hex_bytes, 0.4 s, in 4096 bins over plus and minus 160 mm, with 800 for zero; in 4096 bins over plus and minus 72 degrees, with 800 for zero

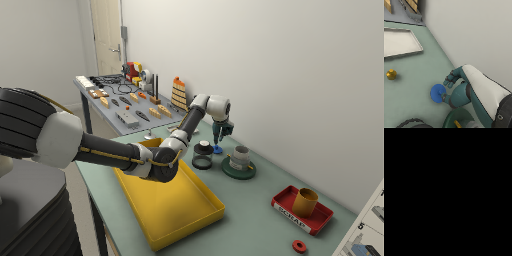R 150 492 840, 0 100 0, 43 0 90, 19, tips 15 30 123, 24 64 124, 6 64 124, -10 40 64, -21 39 58. Base. Camera 552, 4 47 88, 100 -8 0

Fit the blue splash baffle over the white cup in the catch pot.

80F7FE81F800800800BDE7FF7D680C80281B80780082680E8027FF8217FE805813800800800
